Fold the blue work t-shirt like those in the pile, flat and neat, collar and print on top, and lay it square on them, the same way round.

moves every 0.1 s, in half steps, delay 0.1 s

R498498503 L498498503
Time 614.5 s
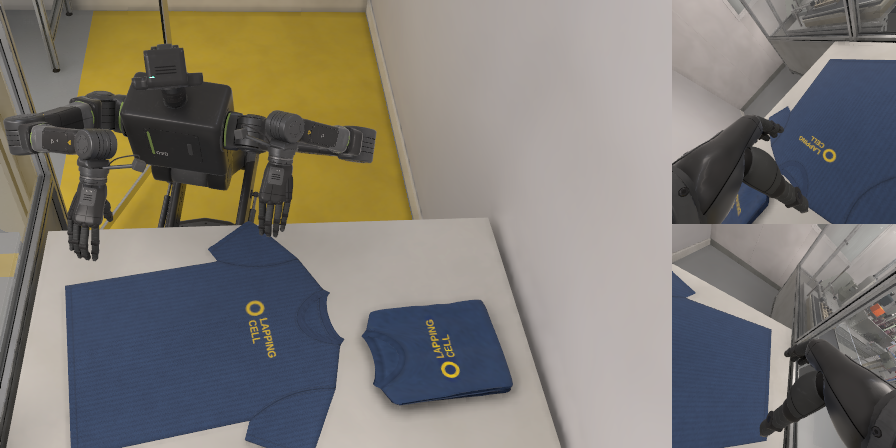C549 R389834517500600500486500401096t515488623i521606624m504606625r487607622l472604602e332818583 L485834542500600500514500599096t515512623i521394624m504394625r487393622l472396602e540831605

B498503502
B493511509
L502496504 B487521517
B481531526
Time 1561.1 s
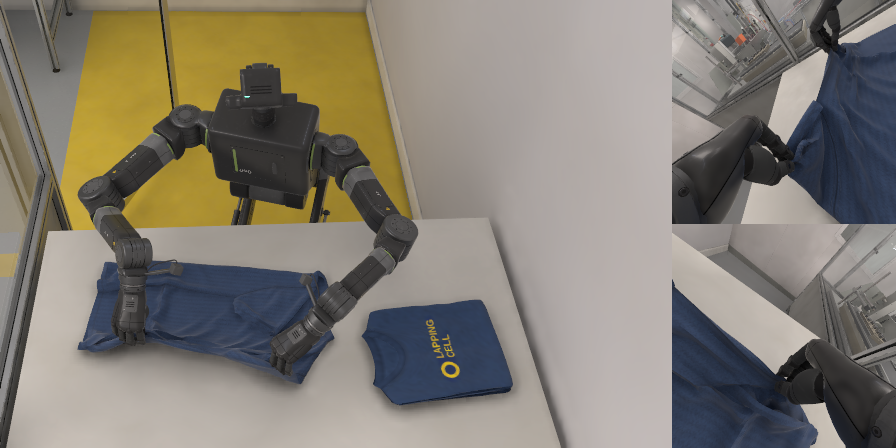C549 R411887484500600496497496400000t515542625i521555626m502551625r487547621l472549609e372864574 L497881467488599492585514551000t514464625i521451625m506451626r488453622l473451609e566854544

R493470534 L496476519501510498500
R494470535 L498476520501508496500
R493472537 L498478520501508496500
R494478535 L497478518502508497500
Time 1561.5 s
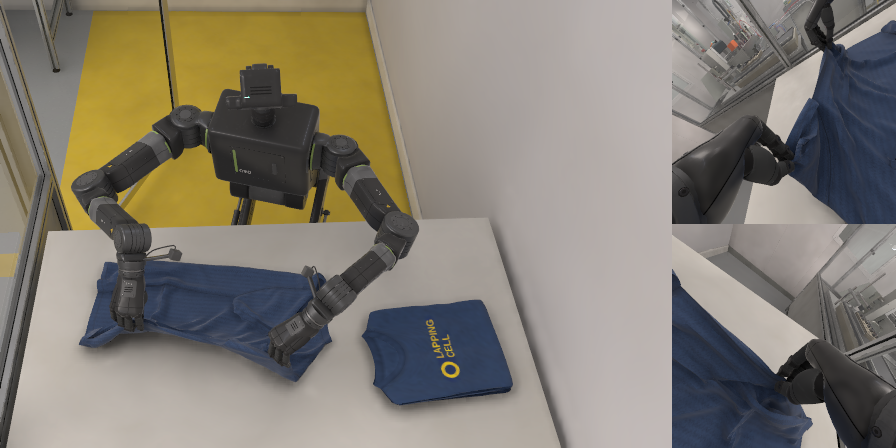C549 R410882490500600496497496400000t515542625i521555626m502551625r487547621l472549609e368862577 L497877471490599494588512546000t514464625i521451625m506451626r488453622l473451609e566851544

R494480533 L497480515501508498500
R497486525 L496484512501506498500
R497488518 L499490509501504498500
R497494510 L500494507
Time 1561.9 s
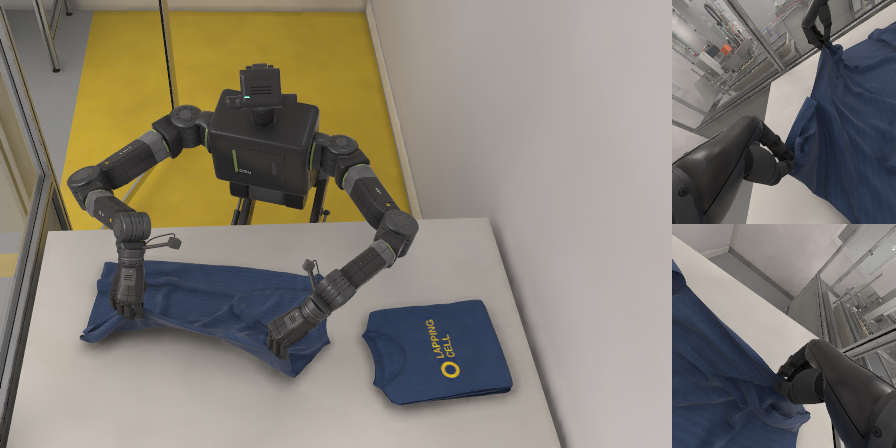C549 R409879496500600496497496400000t515542625i521555626m502551625r487547621l472549609e365861580 L496873473491599495590510542000t514464625i521451625m506451626r488453622l473451609e566849544

hold
L500498503
hold
hold
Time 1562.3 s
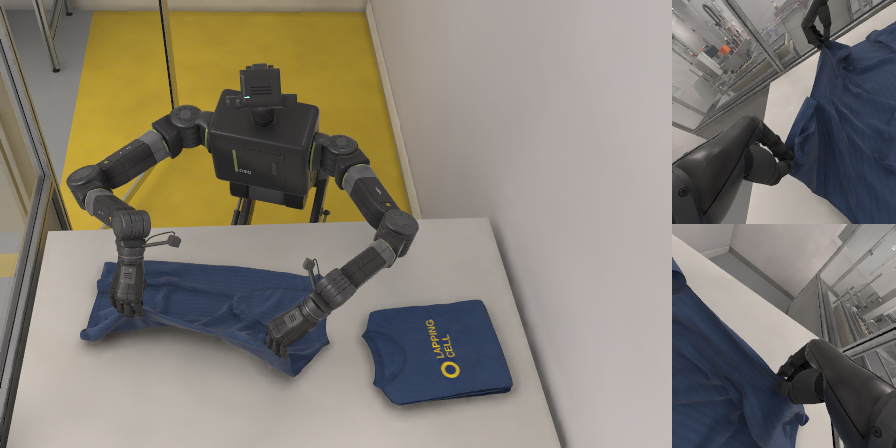C549 R409879497500600496497496400000t515542625i521555626m502551625r487547621l472549609e364861581 L496873473491599496590510541000t514464625i521451625m506451626r488453622l473451609e566849544

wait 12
R499504502 L499498504500502500500
R500512500 L498498506
R501526498 L496500509500504500500
R502536494 L493502513498506499500
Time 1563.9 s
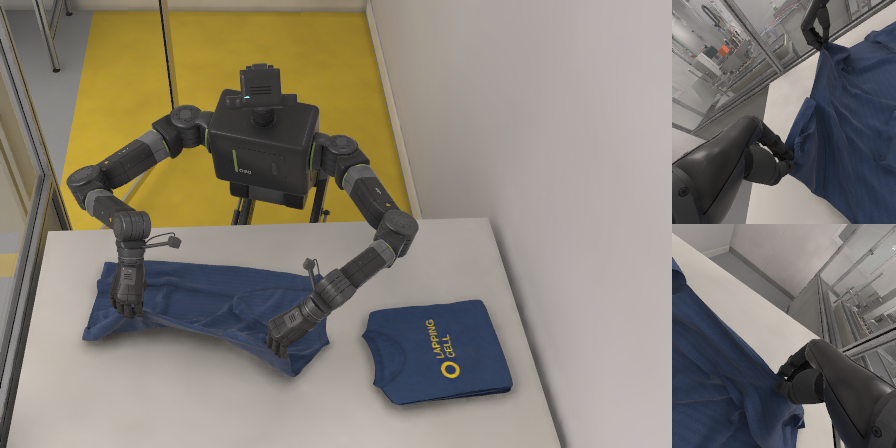C549 R409880496500600496497496400000t515542625i521555626m502551625r487547621l472549609e364861581 L496873474491599496591510541000t514464625i521451625m506451626r488453622l473451609e566849544

R502542494 L492504514498508499500
R502546494 L491504513500508500500
R503546492 L489504515501508498500
R505548494 L489504515501508498500
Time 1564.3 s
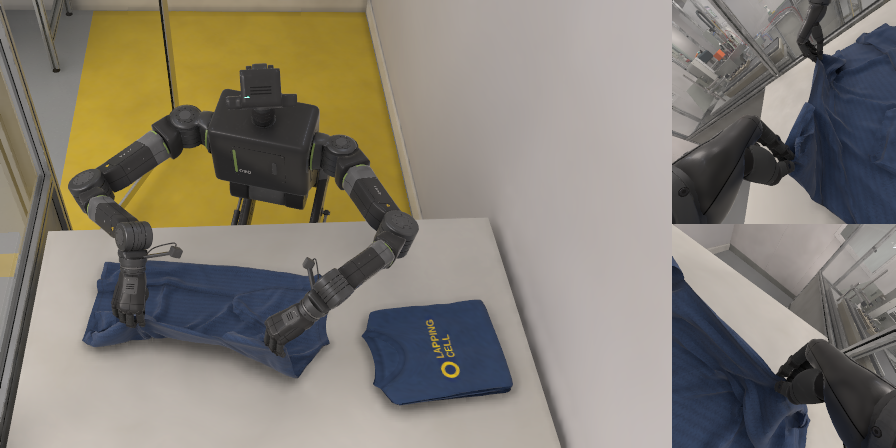C549 R409888495500600496497496400000t515542625i521555626m502551625r487547621l472549609e364866581 L494875476491600496593510536000t514464625i521451625m506451626r488453622l473451609e566850544

R503546492 L491504516500508500500
R502548494 L492504514500506500500
R502544494e503516502 L492504514500506500500
R502540497 L491502513500506500500
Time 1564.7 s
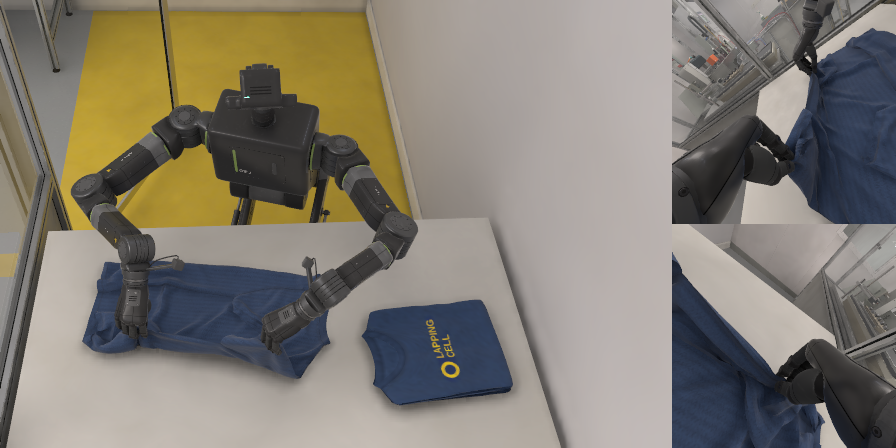C549 R410898493500600496497496400000t515542625i521555626m502551625r487547621l472549609e365871581 L493876478491600497594509531000t514464625i521451625m506451626r488453622l473451609e566851544

R501530496 L492502511500506500500
R501522498500502497500 L496500509
R500510500 L498500506500502500500
R502502501500500500500
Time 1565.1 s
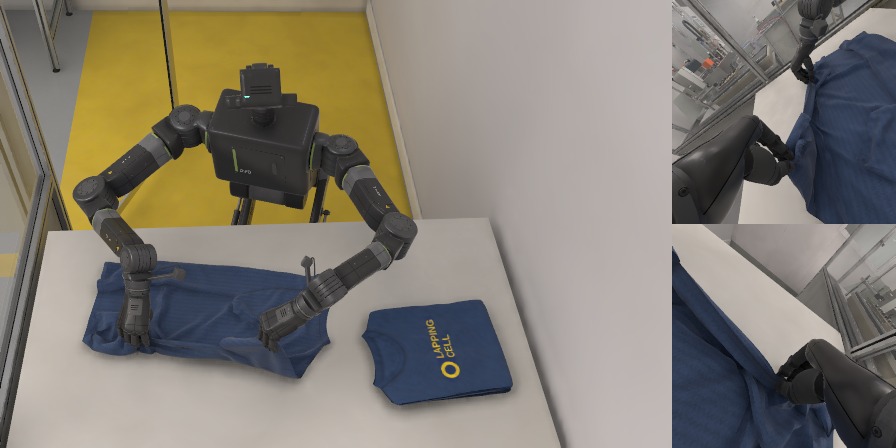C549 R410905492500600496497496400000t515542625i521555626m502551625r487547621l472549609e366873582 L491877480491600497596509528000t514464625i521451625m506451626r488453622l473451609e565851544

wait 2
R499496502
hold
Rt505533483i498479491m503491496r500501500l500501500
Rt503519491i499489495m502499498r499507501l498506501
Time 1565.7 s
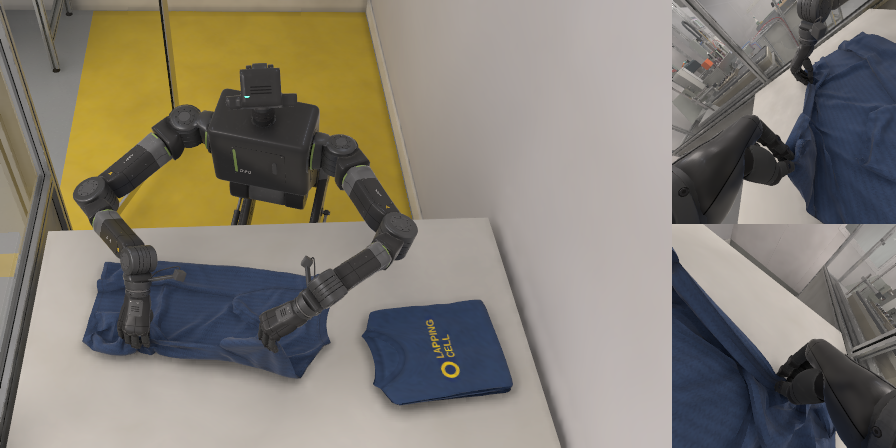C549 R410906492500600497497497400000t515542625i521555626m502551625r487547621l472549609e366873582 L491877480491600497596509528000t514464625i521451625m506451626r488453622l473451609e565851544

Rt500497498i499507500m501511500r499516501l499514501
Rt499485500i498514500m500513500r499518500l500518500
Rt499481501i500515500m501513500r501512500
Rt499485501i500509499m500510500r501508500
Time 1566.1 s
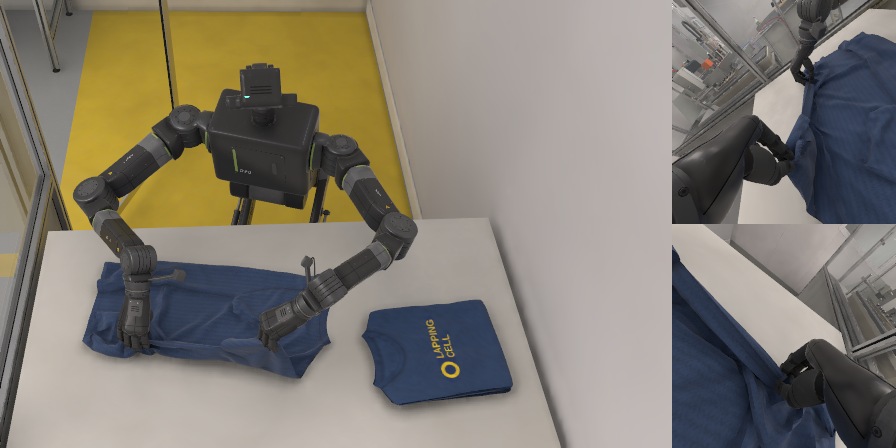C549 R410906492500600497497497400007t515538623i521561626m504560625r486561622l471562610e366873582 L491877480491600497596509528000t514464625i521451625m506451626r488453622l473451609e565851544

Rt500495500i500502499m500505500l501504500
hold
Ri500499500
hold
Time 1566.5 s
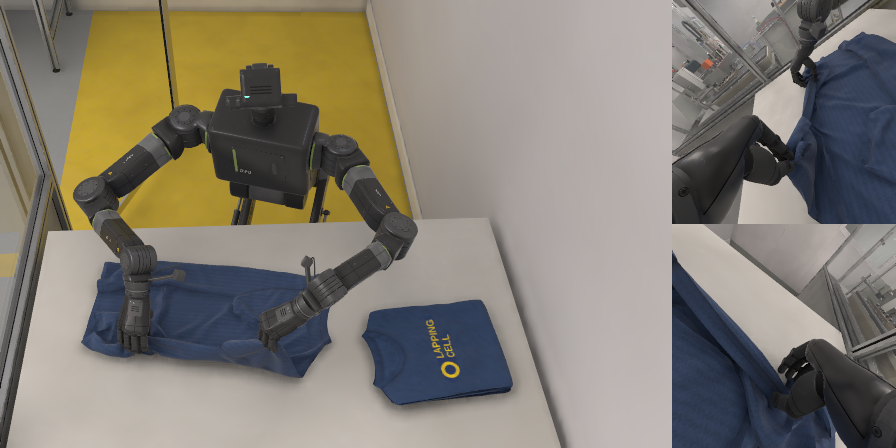C549 R410906492500600497497497400029t515525624i521569625m504568625r487569622l472570609e366873582 L491877480491600497596509528000t514464625i521451625m506451626r488453622l473451609e565851544

hold
hold
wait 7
R500492503
R499484502
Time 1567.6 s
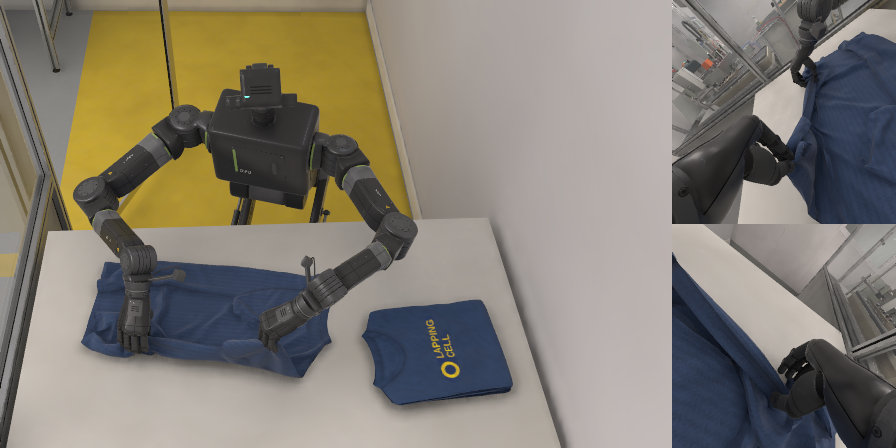C549 R410906492500600497497497400028t515525624i521568625m504568625r487569622l472570609e366873582 L491877480491600497596509528000t514464625i521451625m506451626r488453622l473451609e565851544

R499470502
R499462502
R499456502
R496456502
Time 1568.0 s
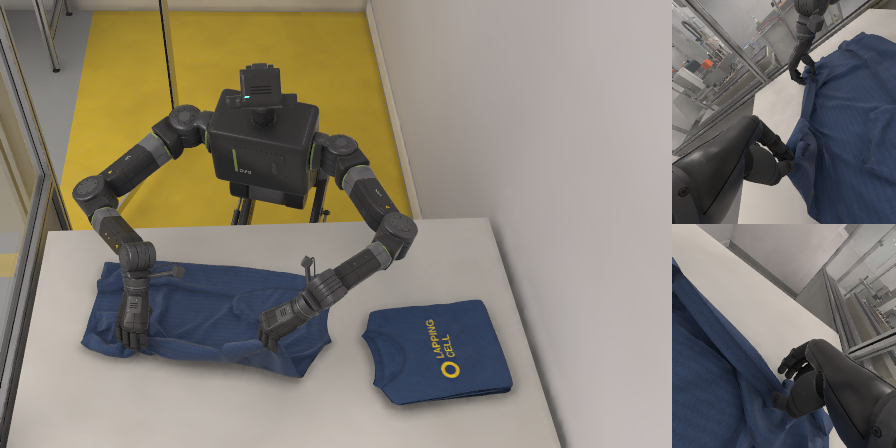C549 R410901492500600496497496400028t515525624i521568625m504568625r487569622l472570609e366871581 L491877480491600497596509528000t514464625i521451625m506451626r488453622l473451609e565851544

R489454505500492500500
R483456507497482500500
R470458511496476499500
R459460515496472499500
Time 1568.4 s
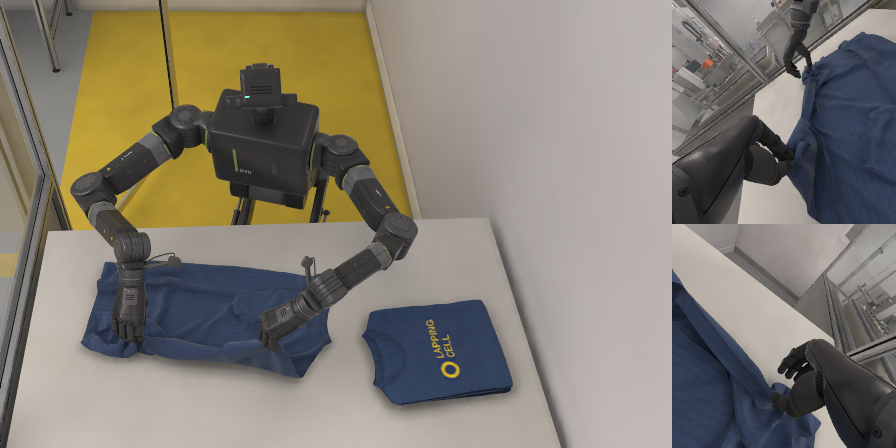C549 R408892492500600496503496400028t515525624i521568625m504568625r487569622l472570609e365868581 L491877480491600497596509528000t514464625i521451625m506451626r488453622l473451609e565851544

R450462518498472499500
R448466521498474499500
R455474517497480500500
R468482514497486500500
